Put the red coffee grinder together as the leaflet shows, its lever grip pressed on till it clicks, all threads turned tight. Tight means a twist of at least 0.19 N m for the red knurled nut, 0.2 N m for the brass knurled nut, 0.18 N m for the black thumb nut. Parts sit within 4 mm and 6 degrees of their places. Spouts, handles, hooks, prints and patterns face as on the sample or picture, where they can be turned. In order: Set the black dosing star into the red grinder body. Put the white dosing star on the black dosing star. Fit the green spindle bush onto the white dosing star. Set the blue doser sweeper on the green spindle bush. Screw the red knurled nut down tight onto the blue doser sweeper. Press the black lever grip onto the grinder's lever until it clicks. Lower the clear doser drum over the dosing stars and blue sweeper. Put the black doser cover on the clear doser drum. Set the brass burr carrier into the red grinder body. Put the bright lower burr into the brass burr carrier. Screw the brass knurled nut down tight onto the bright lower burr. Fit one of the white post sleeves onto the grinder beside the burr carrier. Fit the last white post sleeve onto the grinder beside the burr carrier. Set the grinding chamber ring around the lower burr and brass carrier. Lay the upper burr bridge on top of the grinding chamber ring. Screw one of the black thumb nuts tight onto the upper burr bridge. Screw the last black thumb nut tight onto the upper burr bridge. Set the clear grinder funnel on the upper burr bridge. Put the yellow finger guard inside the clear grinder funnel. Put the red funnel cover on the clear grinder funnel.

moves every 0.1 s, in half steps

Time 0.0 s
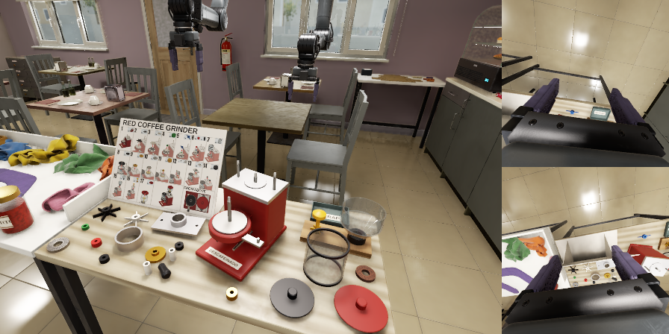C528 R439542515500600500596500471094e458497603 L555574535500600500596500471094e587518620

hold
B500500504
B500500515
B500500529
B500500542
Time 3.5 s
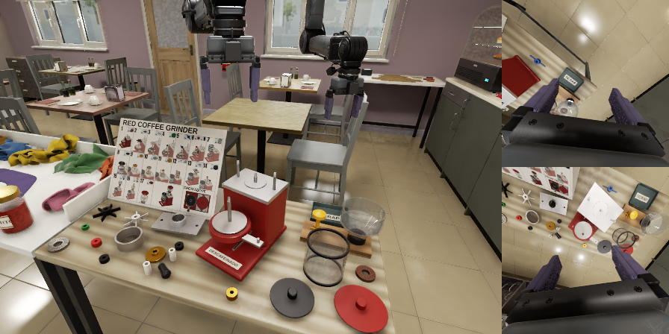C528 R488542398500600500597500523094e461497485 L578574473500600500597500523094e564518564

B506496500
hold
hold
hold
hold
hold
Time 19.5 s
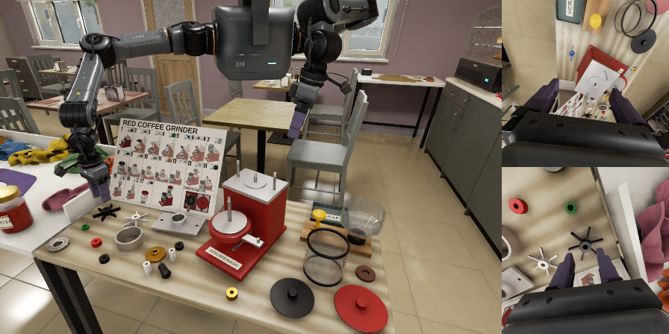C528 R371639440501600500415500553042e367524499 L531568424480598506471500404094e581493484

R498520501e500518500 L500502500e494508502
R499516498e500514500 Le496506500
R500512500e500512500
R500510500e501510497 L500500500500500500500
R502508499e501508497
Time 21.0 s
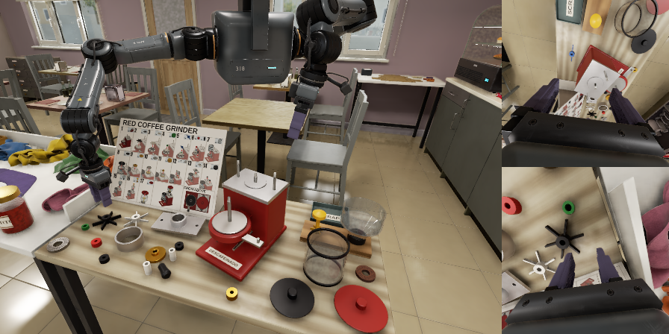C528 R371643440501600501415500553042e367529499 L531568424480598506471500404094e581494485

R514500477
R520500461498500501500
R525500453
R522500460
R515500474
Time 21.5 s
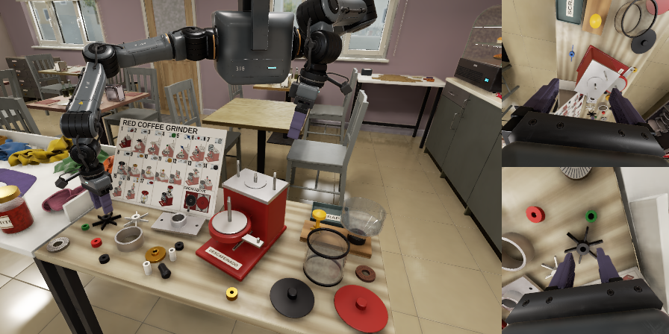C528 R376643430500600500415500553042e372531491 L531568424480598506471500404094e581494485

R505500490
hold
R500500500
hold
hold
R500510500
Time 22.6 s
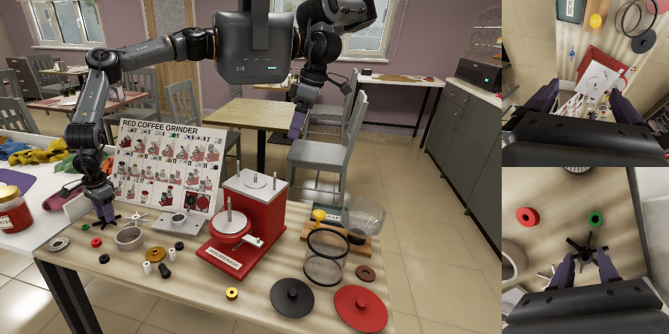C528 R376651429500600500415500553042e375535488 L531569424480598506471500404094e581494485

R500508500
hold
hold
R500500500500500500479
hold
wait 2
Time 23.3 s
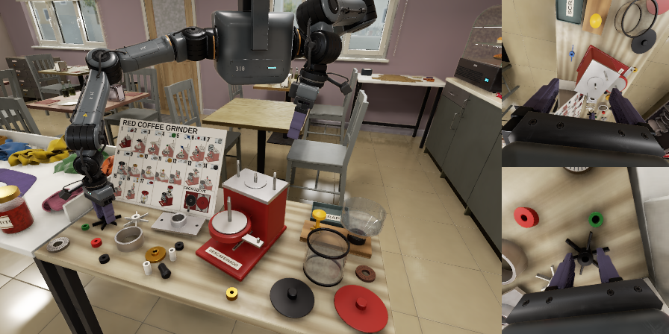C528 R376652429500600500415500553040e375536487 L531569424480598506471500404094e581494485

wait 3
R500500500500500500494
hold
hold
R500488500
R502472499
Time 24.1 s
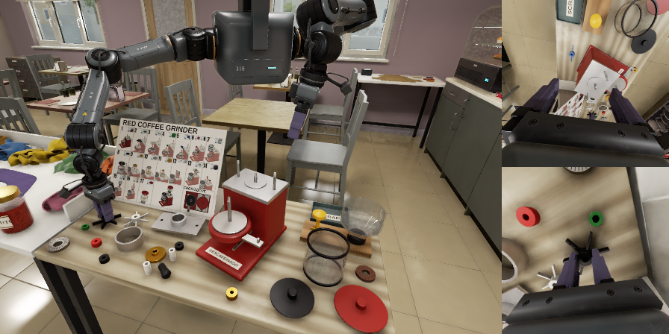C528 R377651429500600500415500553027e375535488 L531569424480598506471500404094e581494485

R511450495
R529436489500502500500
R557438481
R580448473500504500500
R592456470
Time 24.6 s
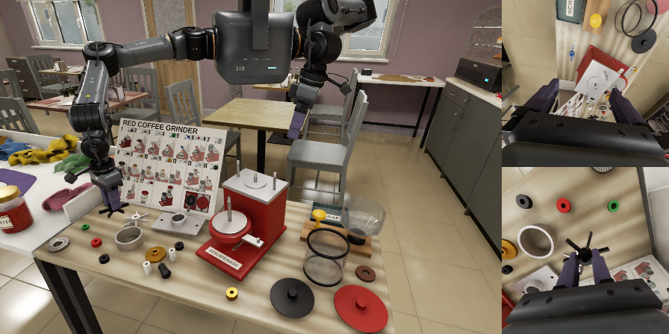C528 R391634424500600499417501555027e373530488 L531569424480598506471500404094e581494485

R592458470502504499500
R591458471e531490459
R591456471500504500500
R591456468500504500500
R592458470500504500500
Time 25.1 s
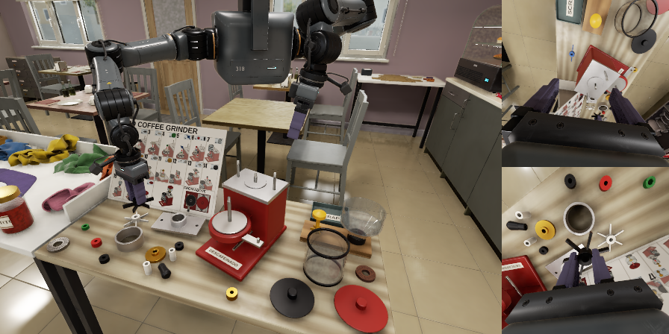C528 R416622416500600499419500558027e382528477 L531569424480598506471500404094e581494485

R592458470500504500500
R591458471e555474449
R591458471502504499500e561456450
R591456468500504500500e566450451
R590456470500504500500e572448457
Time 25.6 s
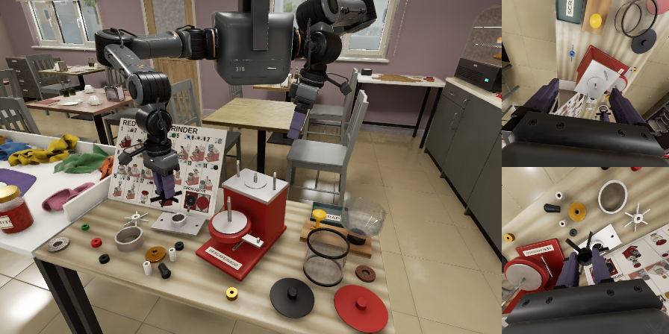C528 R442610407500600500421500561027e398520464 L531568424480598506471500404094e581494485

R591456471500504500500e577444461
R591456471e585444466
R591458468500504500500e588458471
R590458470
R591458471500504500500e585480482
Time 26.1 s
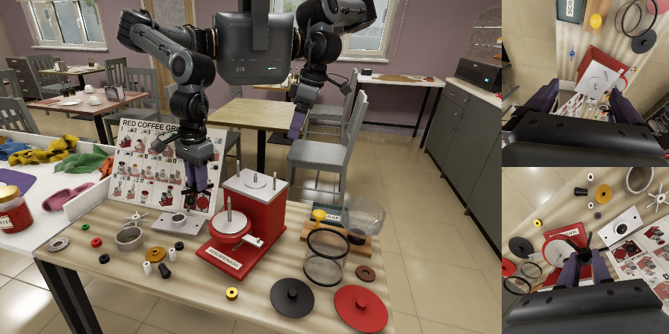C528 R467598399500600500423500564027e421508455 L531569424480598506471500404094e581494485

R591456471e593474486
R586464472500502500500e596480491
R571490477500504500500
R551518484
R526528493
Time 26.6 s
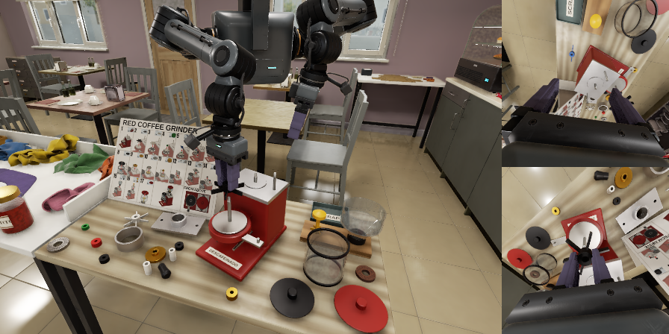C528 R486595392500600500425500566027e445507452 L531569424480598506471500404094e581494485

R505524497
R497512499
R497504499
hold
hold
hold
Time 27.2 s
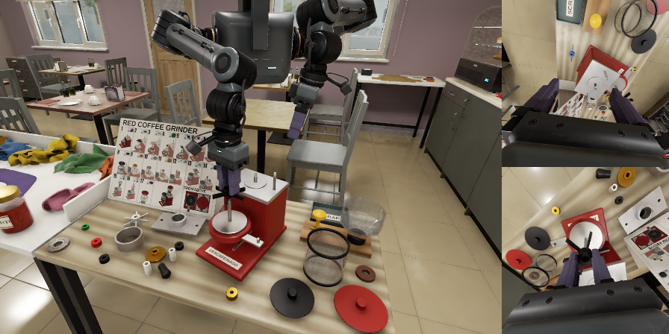C528 R486598392500600500425500566027e446509451 L531569424480598506471500404094e581494485

R500500500
R500504500
R498508501
R497508499
R499508498
R500508500
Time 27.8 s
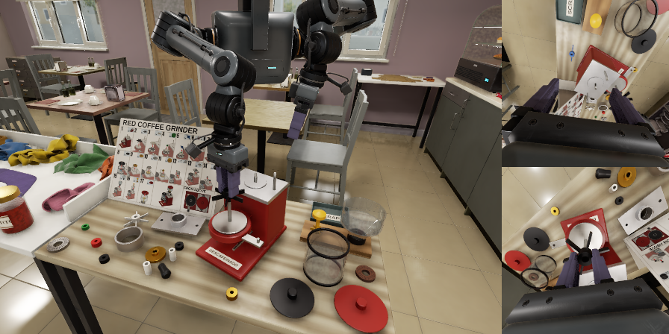C528 R486599392500600500425500566027e446510451 L531569424480598506471500404094e581494485

R501510502
R500510500
R500508500
R500504500
hold
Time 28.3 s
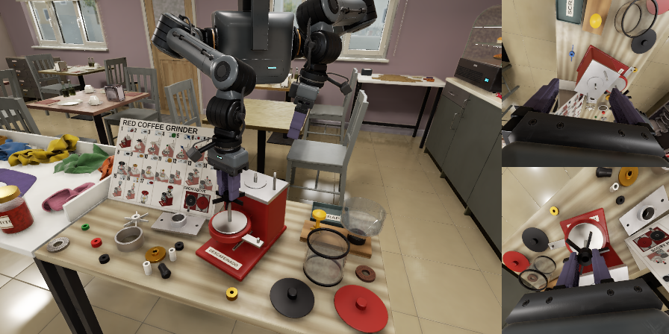C528 R486602392500600500425500566027e446511451 L531569424480598506471500404094e581494485

hold
R500512500
R500526500
R500540500
R500550500
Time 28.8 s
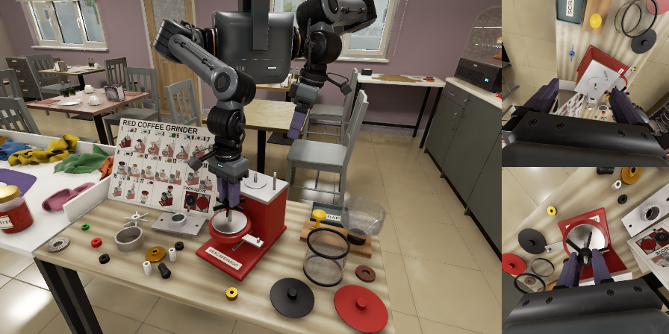C528 R486607392500600500425500566027e447514451 L531569424480598506471500404094e581494485

R500554500
R500550500
R502538499
R500526500500500500511
R499512498
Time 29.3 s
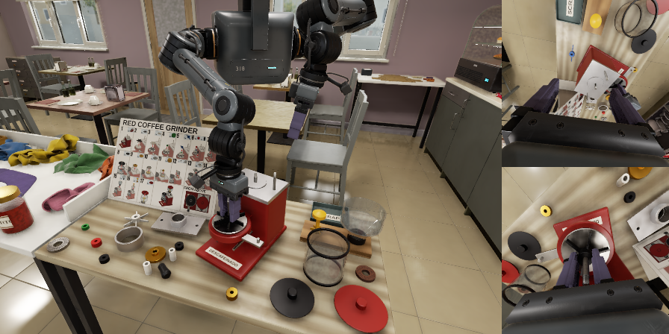C528 R486619392500600500425500566027e449522451 L531569424480598506471500404094e581494485

hold
R500500500
hold
hold
R500500500
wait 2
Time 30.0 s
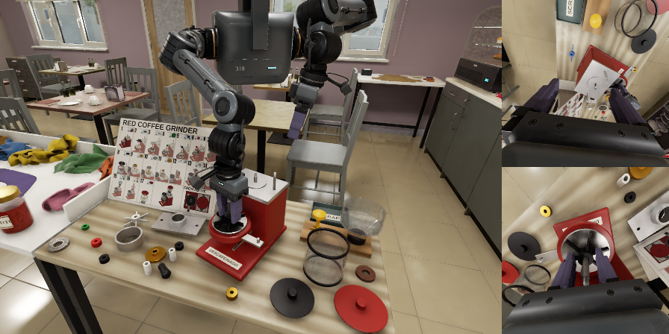C528 R486619392500600500425500566038e449522451 L531569424480598506471500404094e581494485

R500488500
R500472500
R500446500
R498424501500500500504
R486414504
